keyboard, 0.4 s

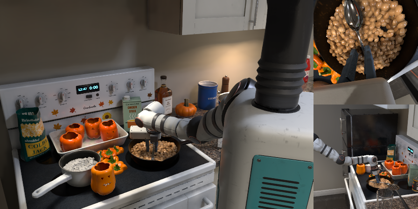R -12 608 1029, 0 96 27, 100 1 -3, 24. Camera 654, 0 36 93, 100 0 0

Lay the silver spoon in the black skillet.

> d1 r7
